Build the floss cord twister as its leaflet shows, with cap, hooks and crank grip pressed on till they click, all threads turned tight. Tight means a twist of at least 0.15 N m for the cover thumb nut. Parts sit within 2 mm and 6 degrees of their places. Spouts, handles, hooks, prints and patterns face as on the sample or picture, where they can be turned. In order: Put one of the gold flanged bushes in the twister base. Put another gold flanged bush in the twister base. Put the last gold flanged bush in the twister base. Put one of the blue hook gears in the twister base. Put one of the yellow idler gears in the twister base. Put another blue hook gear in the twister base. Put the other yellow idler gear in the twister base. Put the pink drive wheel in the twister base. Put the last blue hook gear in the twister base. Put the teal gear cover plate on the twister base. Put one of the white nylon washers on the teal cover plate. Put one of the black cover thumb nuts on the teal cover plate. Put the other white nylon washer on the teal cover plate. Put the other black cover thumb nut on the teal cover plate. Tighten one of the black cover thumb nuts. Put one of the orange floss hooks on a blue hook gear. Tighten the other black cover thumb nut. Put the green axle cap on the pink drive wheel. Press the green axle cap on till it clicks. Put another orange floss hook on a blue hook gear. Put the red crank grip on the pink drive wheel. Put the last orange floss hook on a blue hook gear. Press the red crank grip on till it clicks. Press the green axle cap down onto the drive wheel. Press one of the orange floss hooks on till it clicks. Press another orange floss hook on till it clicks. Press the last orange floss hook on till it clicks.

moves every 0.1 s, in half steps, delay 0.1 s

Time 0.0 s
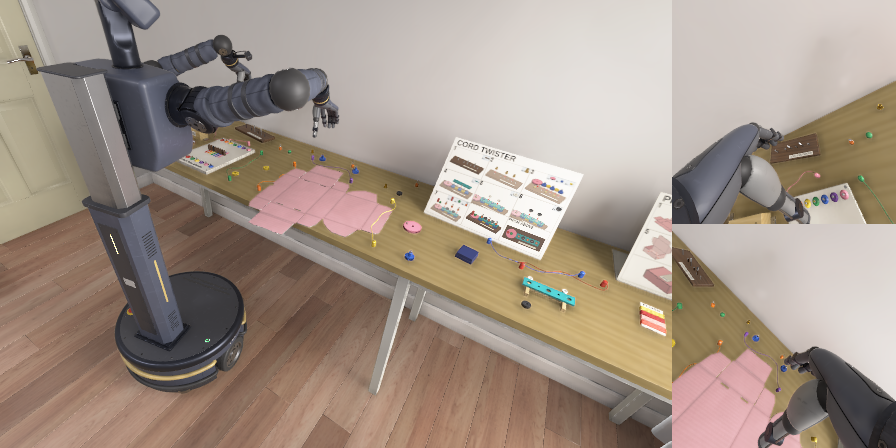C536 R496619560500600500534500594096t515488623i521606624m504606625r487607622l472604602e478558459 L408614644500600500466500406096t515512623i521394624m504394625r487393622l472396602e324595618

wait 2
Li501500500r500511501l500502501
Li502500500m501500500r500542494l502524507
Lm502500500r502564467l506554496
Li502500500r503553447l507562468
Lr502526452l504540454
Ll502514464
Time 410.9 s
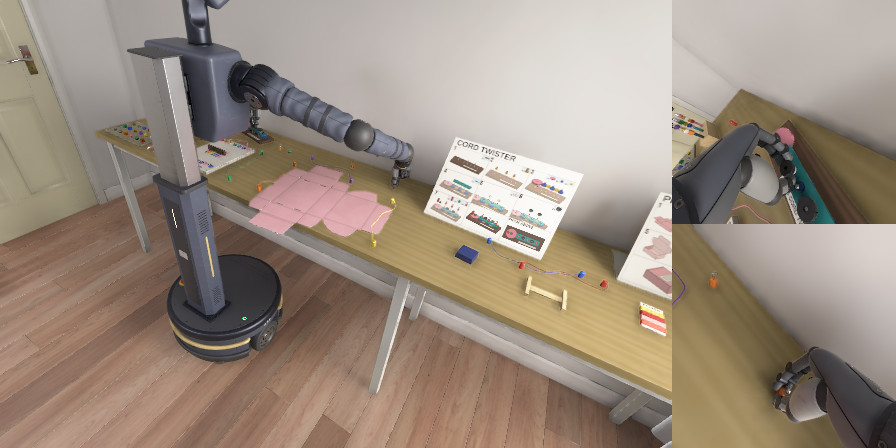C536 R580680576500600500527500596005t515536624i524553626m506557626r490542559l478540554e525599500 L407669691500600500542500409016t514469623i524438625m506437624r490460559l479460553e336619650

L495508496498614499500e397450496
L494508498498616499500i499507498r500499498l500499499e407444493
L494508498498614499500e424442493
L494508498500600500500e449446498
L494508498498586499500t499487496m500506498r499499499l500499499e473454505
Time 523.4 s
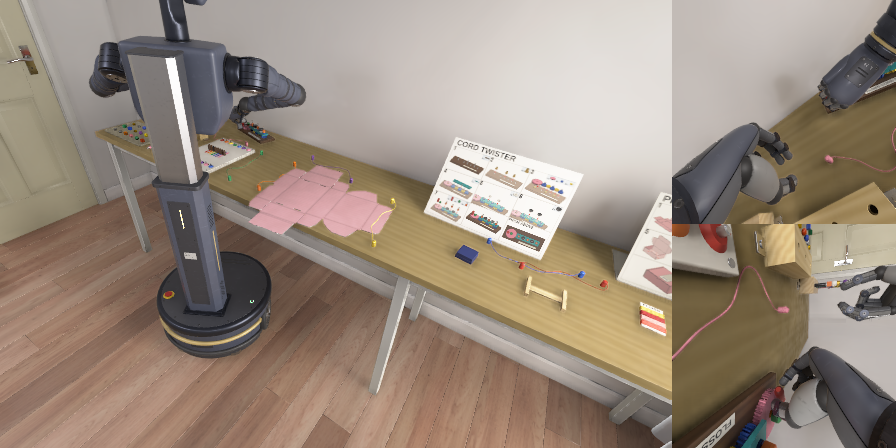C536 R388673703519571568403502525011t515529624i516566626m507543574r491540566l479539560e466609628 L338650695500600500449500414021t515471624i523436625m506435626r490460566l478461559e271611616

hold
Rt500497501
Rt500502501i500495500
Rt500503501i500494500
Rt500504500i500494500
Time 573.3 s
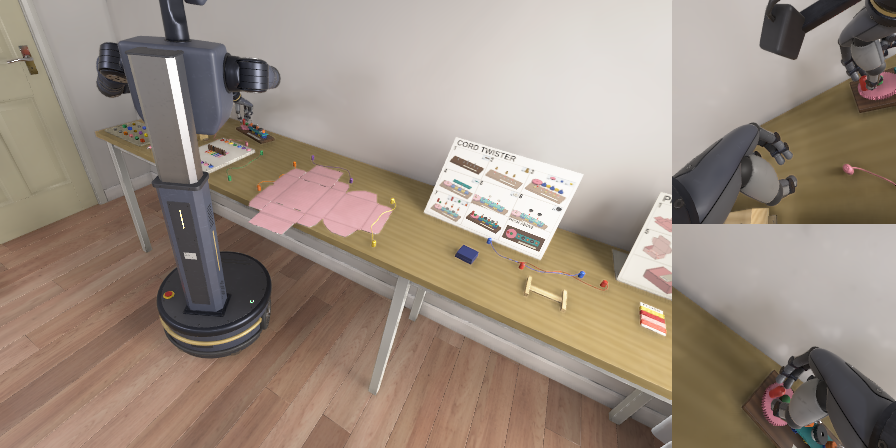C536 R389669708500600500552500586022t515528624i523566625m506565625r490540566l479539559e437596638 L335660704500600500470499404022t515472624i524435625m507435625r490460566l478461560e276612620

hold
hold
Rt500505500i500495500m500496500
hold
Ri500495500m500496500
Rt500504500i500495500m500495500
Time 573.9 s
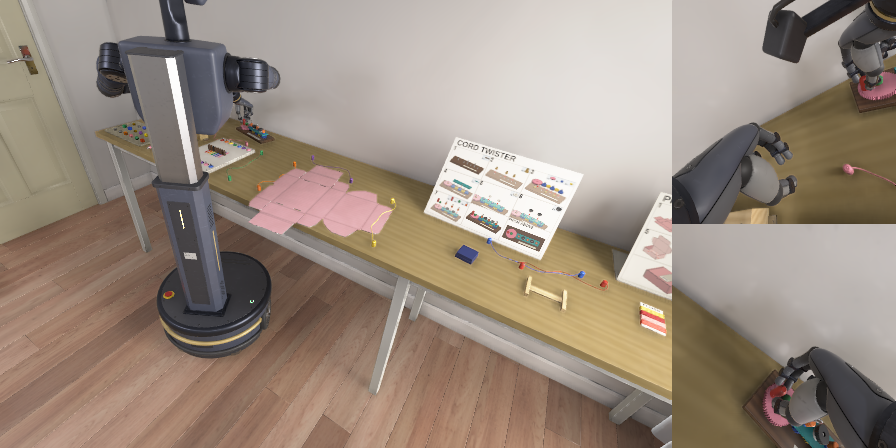C536 R389669708500600500552500586014t515533624i523561625m506562625r490540566l479539559e437596638 L335660704500600500470499404022t515472624i524435625m507435625r490460566l478461560e276612620

Rt500504500i500495500
Rt500504500m500495500
Rt500502499i500499499m500500499
Rt501506498i499498499m500499499r500500498l500500498
R502500501r500500497
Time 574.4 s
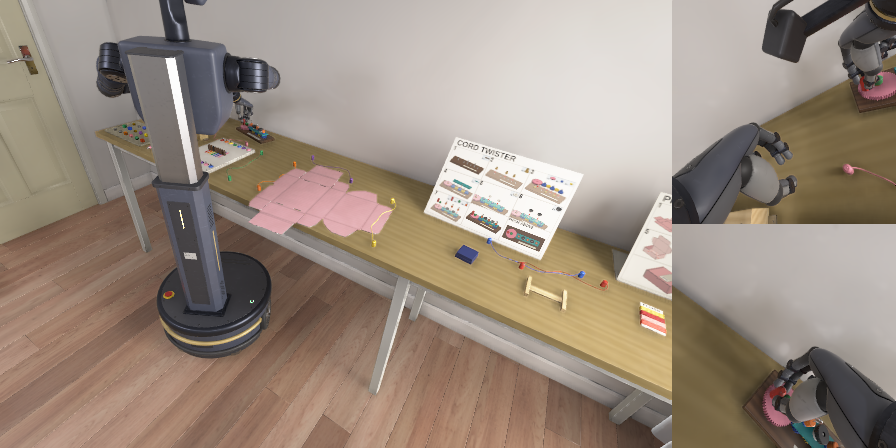C536 R389669708500600500552500586010t515534624i524559625m506559625r490540566l479539559e437596638 L335660704500600500470499404022t515472624i524435625m507435625r490460566l478461560e276612620

R503500503t501507498i499496499m500497499l501500497
R505500504i500495499r500500497
R501500503r500500497l501501498
Rl500501498
R500500500
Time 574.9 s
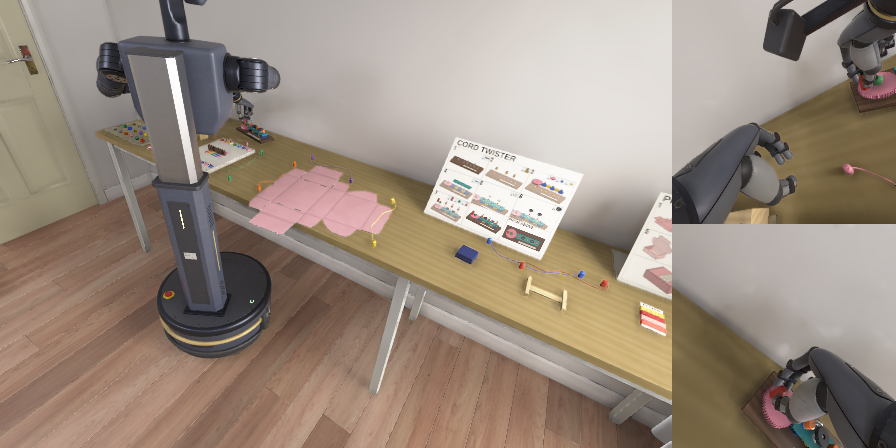C536 R390669708500600500552500586008t515535624i524558626m506558625r490540561l479540555e437596638 L335660704500600500470499404022t515472624i524435625m507435625r490460566l478461560e276612620

Rr500501498l500501498
Rt500503499i499498499m500499499r500501499l500500499
Rt500501500i499500500m500501500r500500501l500500501
Rt500498500i500502500m500502500
Rt500497500i500503500m500503500
Rt500496500i500504500m500504500
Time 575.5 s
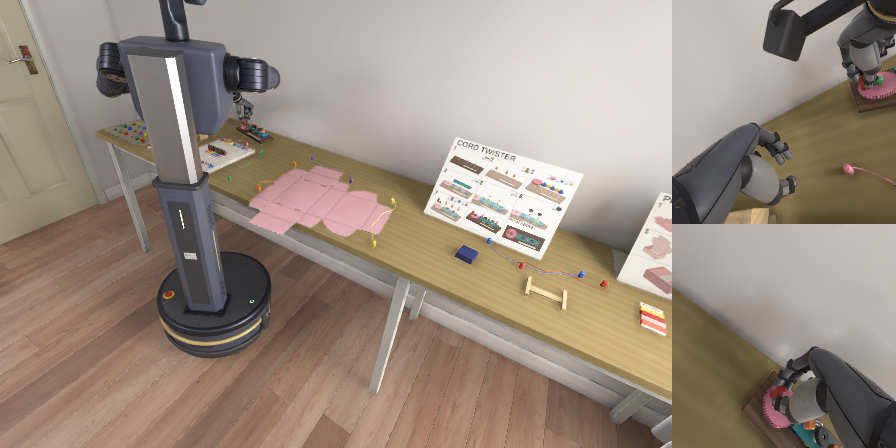C536 R390669708500600500552500586012t515533624i524560626m506560625r490540561l478540555e437596638 L335660704500600500470499404022t515472624i524435625m507435625r490460566l478461560e276612620

Rt500495500i500507500m500505500r500500501l500500501
Ri500505500r500500502l500500502
hold
Rr500500502l500500502
Rr500500502
R500494500r500500502l500500501
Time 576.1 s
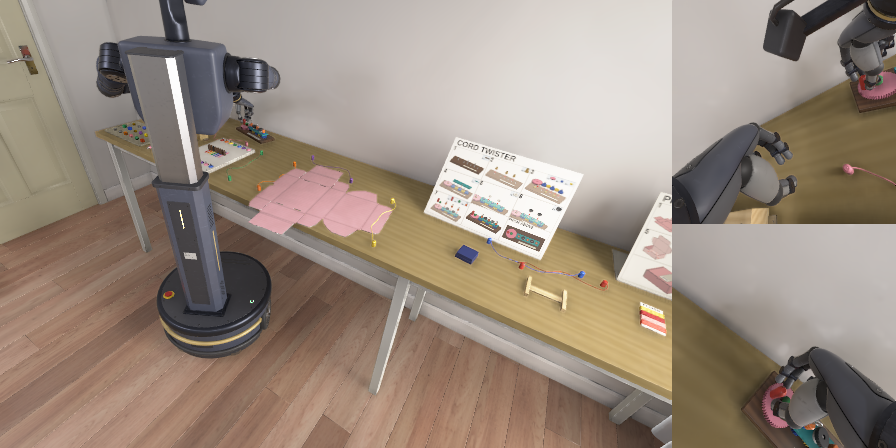C536 R390669708500600500552500586022t515528624i524566626m506565625r490540564l478540558e437596638 L335660704500600500470499404022t515472624i524435625m507435625r490460566l478461560e276612620

R500484500r500500502
R500476500l501499502
R500474500
R503482499l500499501e505484504
R503492499
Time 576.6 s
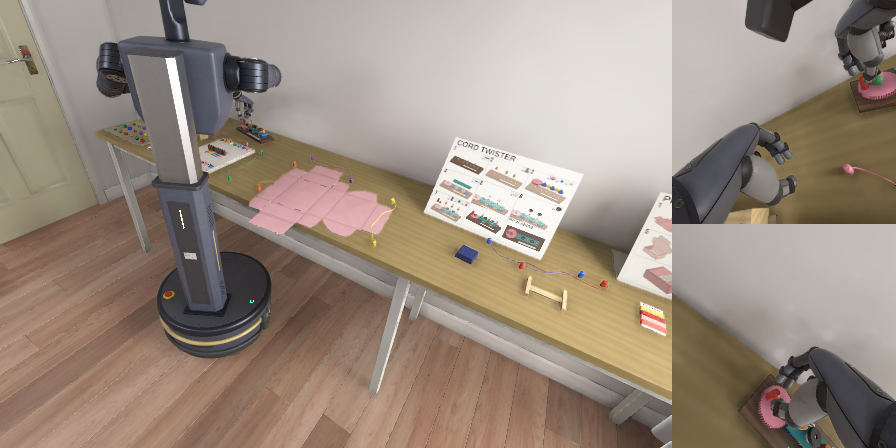C536 R390664708500600500552500586023t515528624i524566626m506565625r490540566l479539560e438593639 L335660704500600500470499404022t515472624i524435625m507435625r490460566l478461560e276612620

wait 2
R498498499l501500500
R499500497
R499508497
R500520500
R500526500
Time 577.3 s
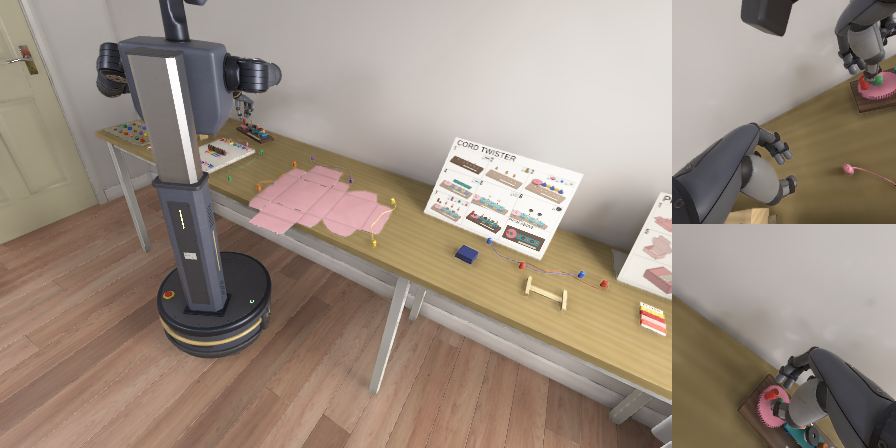C536 R390665708500600500552500586023t515528624i524566626m506565625r490540566l479539560e438594639 L335660704500600500470500404022t515472624i524435625m507435625r490460566l478461560e276612620

R500524500
R500514500
hold
hold
Rt500504500i500494499m500497500
R500500500t500505500i500493499m500496500
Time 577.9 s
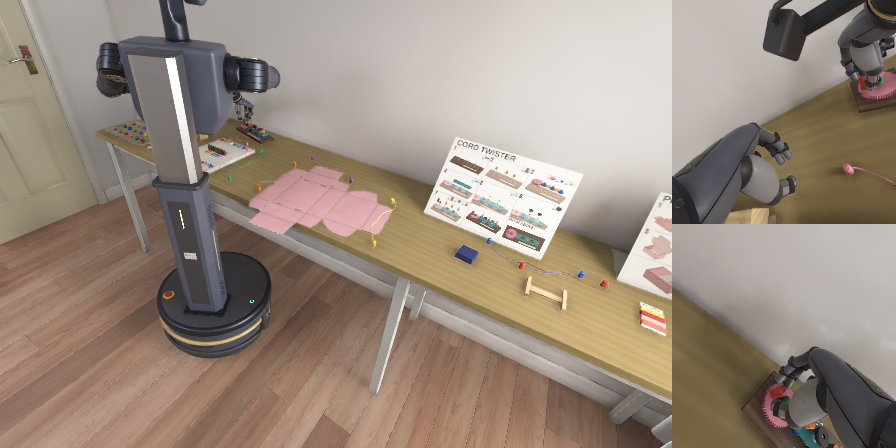C536 R390669708500600500552500586023t515528624i524566626m506565625r490540566l479539560e437596638 L335660704500600500470500404022t515472624i524435625m507435625r490460566l478461560e276612620

hold
Rt500504500i500495500m500496500
Rt500504500i500496500m500496500
Rt500504500m500496500
Rt500501500i499499500m500501500
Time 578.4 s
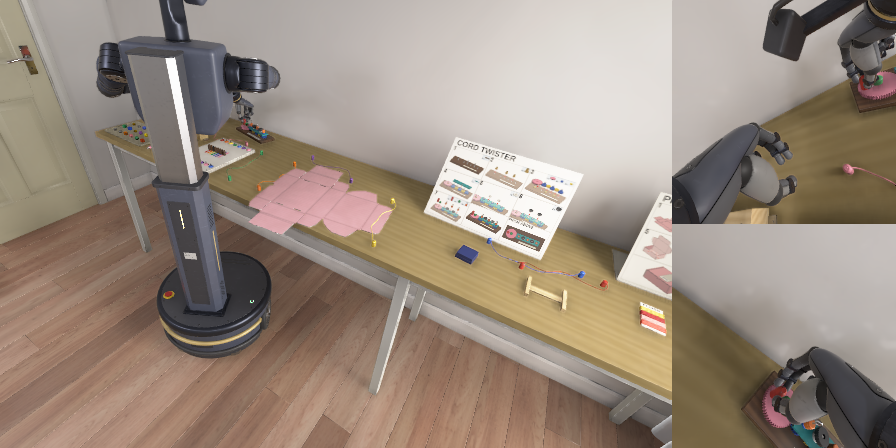C536 R390669708500600500552500586010t515534625i524558625m506559625r490540566l479539560e437596638 L335660704500600500470499404022t515472624i524435625m507435625r490460566l478461560e276612620

Rt500505498i499498499m500499499r500500499l500500499
Rr500500497l500500497
R502500501t500507498i499496499m500497499
R504500501t501506499r500500497
Rr500500497l500500498
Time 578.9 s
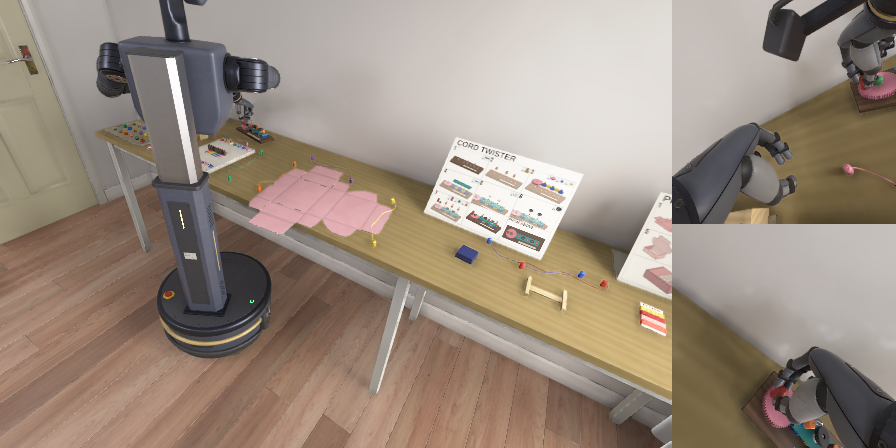C536 R390669708500600500552500586009t515535624i524558625m506559625r491540563l479539557e437596638 L335660704500600500470499404022t515472624i524435625m507435625r490460566l478461560e276612620

Rl500501498
Rr499501498l500501498
hold
Rt500504499i500497499r500501499
Rt500501500i500499500m500499500r501500500
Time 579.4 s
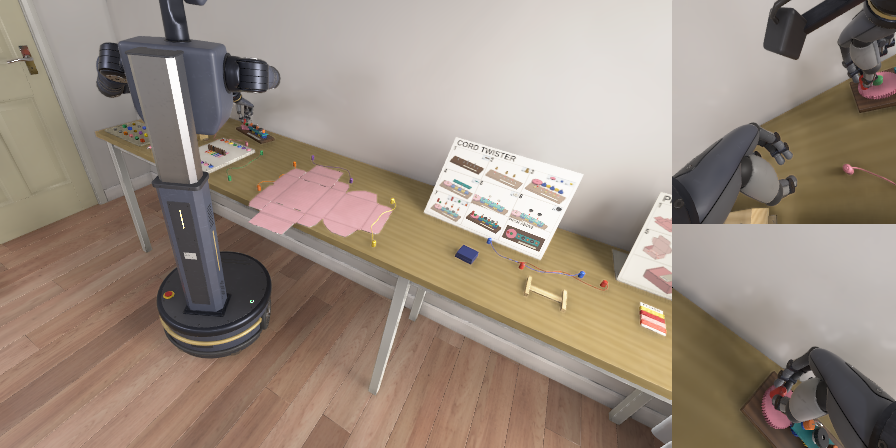C536 R390669708500600500552500586009t516535625i524558626m506559625r490541560l478540555e437596638 L335660704500600500470499404022t515472624i524435625m507435625r490460566l478461560e276612620

Rt500499500i500501500m500501500r501499501l500500501
Rt500498500i500502500m500503500r500499501
Rt500497500i500504500m500504500
Rt500496500i500505500m500505500
Rt500495500i500506500m500504500r500500502l500500501
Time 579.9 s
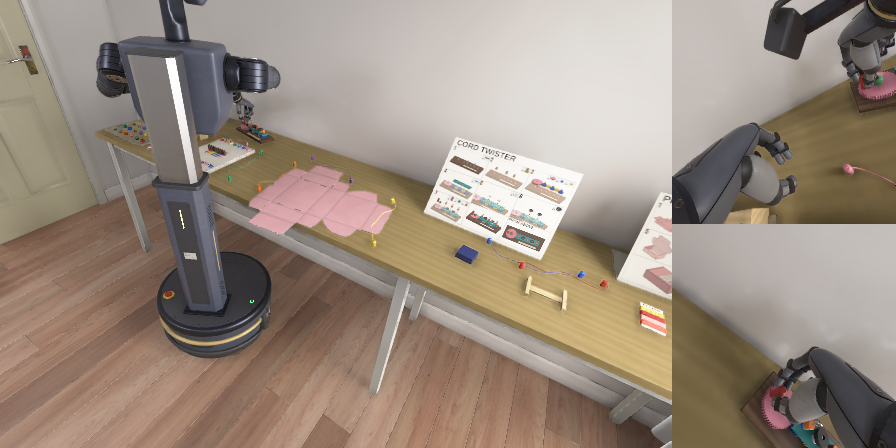C536 R390669708500600500552500586015t515532625i524561626m506562625r491540561l478540555e437596638 L335660704500600500470499404022t515472624i524435625m507435625r490460566l478461560e276612620

Rl500500502
hold
Rr500500502l500500502
R500498500
R500490500r499500503l501499502
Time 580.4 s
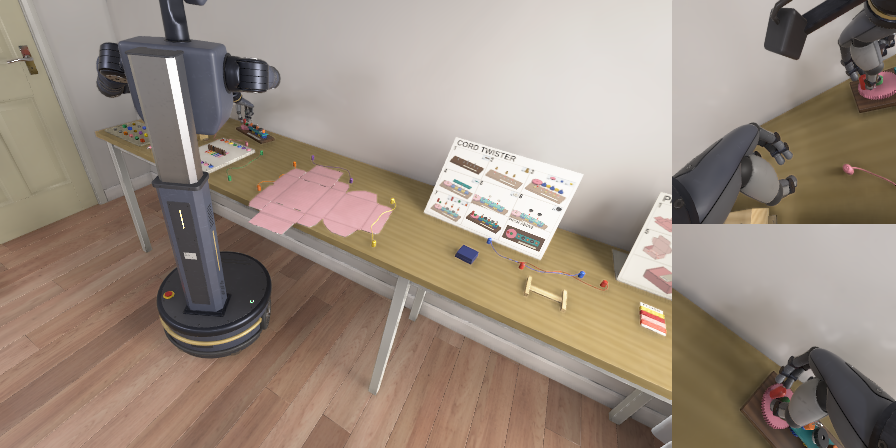C536 R390669708500600500552500586023t515528625i524566626m507565625r491540564l478540558e437596638 L335660704500600500470499404022t515472624i524435625m507435625r490460566l478461560e276612620

R500480500
R500476500
R500476500
hold
R500494500
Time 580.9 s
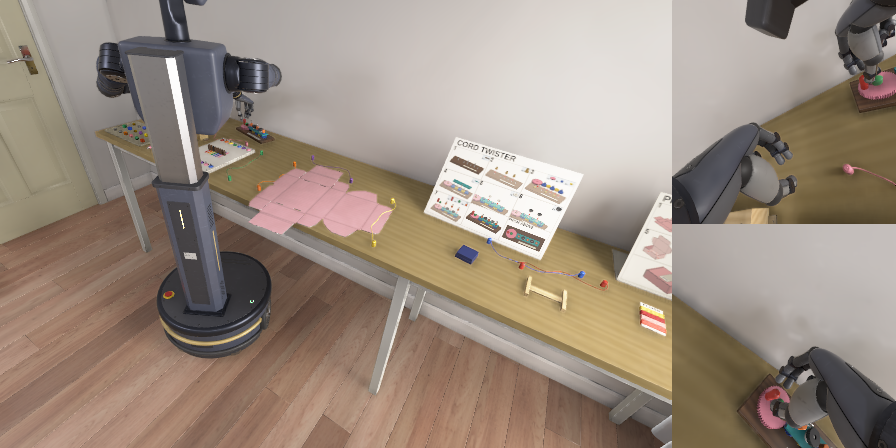C536 R390664708500600500552500586023t515528625i524566626m507565625r490540566l479539559e439593639 L335660704500600500470500404022t515472624i524435625m507435625r490460566l478461560e276612620

hold
hold
R507498492500522500500m500501501
R514498484500546500500e474500501
R516500480500556500500m500501500
R514500484500552500500
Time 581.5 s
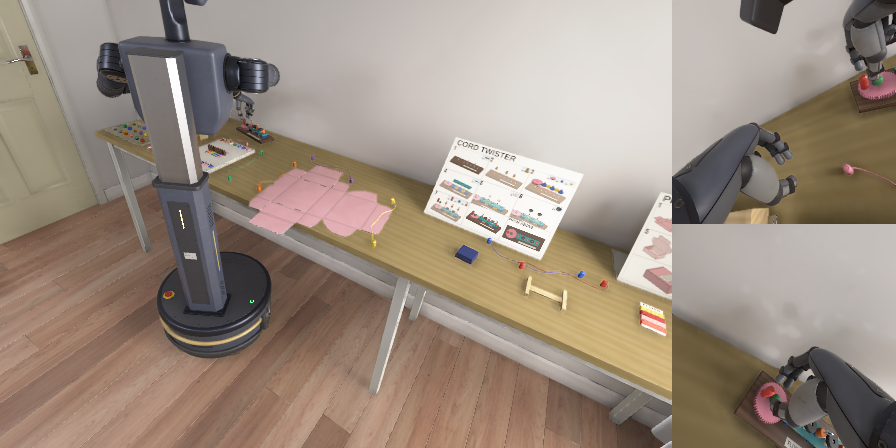C536 R392664706500600500572500569024t515528625i524566626m507566626r490540566l479539559e435594639 L335661704500600500470499404022t515472624i524435625m507435625r490460566l478461560e276612620

R511510489500532500500
R504520495
R503526499e491524495
R500524500e492528493
R500524500500500500500e492526493
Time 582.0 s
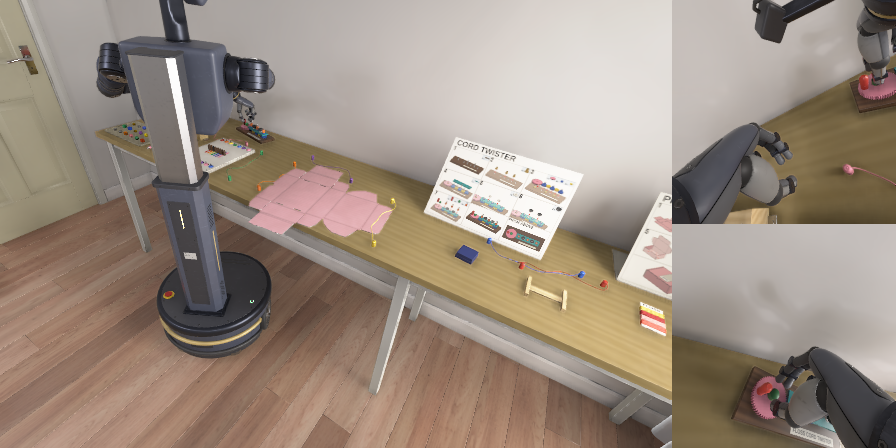C536 R394669705500600500581500558024t515528625i524566626m507566625r490540566l479539559e431599637 L335660704500600500470500404022t515472624i524435625m507435625r490460566l478461560e276612620

R500522500e494520493
R500516500
R500506500500500500500
hold
hold
Rt500505499i500494499m500496500
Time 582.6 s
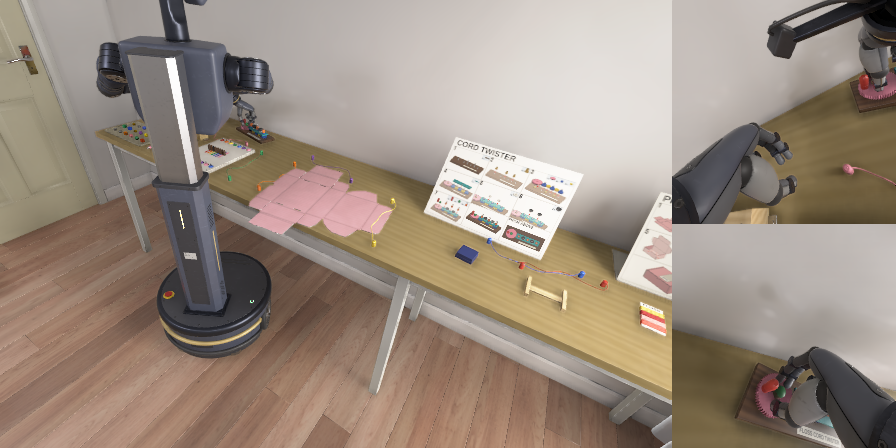C536 R394672705500600500581500558024t515528625i524566626m507566625r490540566l479539559e430601636 L335660704500600500470499404022t515472624i524435625m507435625r490460566l478461560e276612620

Rt500506499m500495500
Rt500506500i500494500
Ri500496500m500495500
Rt500498500i500496500m500495500
Rt500502499i499499499m500499500
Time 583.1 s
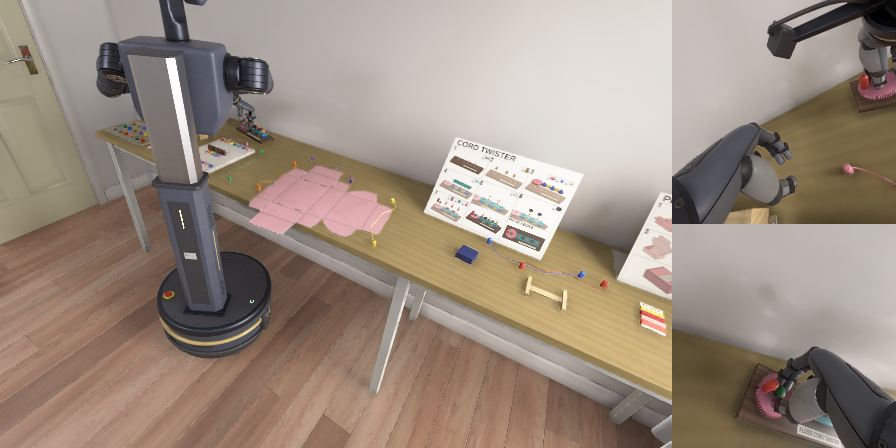C536 R394672705500600500581500558013t515532625i524559626m507559626r490540566l479539559e430601636 L335660704500600500470499404022t515472624i524435625m507435625r490460566l478461560e276612620

Rt500504498i499499499r500501498l500500498
R498498499t500507498i499498499m500500499r500500497
Rt500506499m500499499l500500497
R500496500t500504499r500500497
R503494499m500498499l500501498
R501494498r500501498
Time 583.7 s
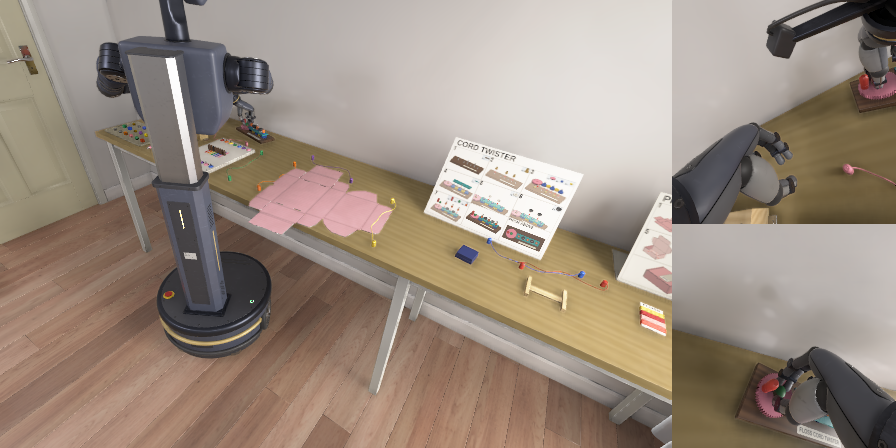C536 R394671705500600500581500558012t515533624i524560625m507560625r490540562l478540556e430601636 L335661704500600500470499404022t515472624i524435625m507435625r490460566l478461560e276612620

R500494500t500505499i500496499l501501498
Rt500506499m499498499r500501498
hold
Rr500501498l500500499
Ri499497499
Rt501504499
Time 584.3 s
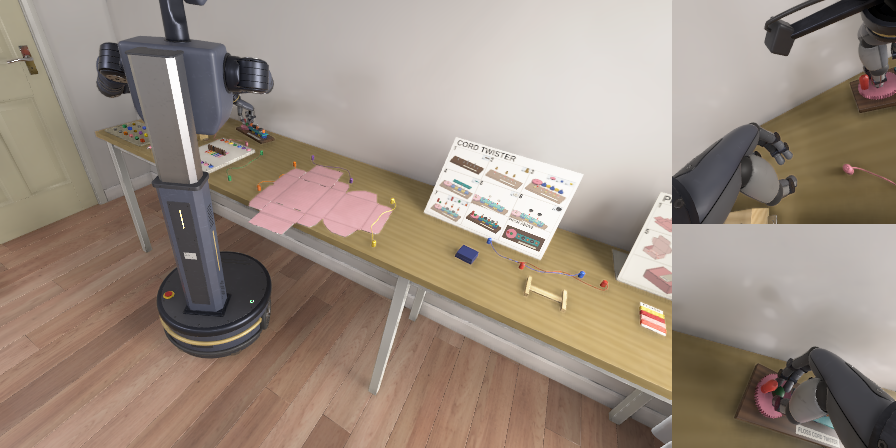C536 R393671705500600500581500558012t515533625i524559625m506560625r490541560l478541554e430601636 L335660704500600500470499404022t515472624i524435625m507435625r490460566l478461560e276612620

Rt500501500i500499500m500499500r500500501
Rt500499500i500501500m500501500
Rt500498500i500502500m500503500
Rt500497500i500504500m500504500
Rt500496500i500505500m500505500
Rt500496500i500505500r500500502l500500502
Rt500497500l500500503
hold
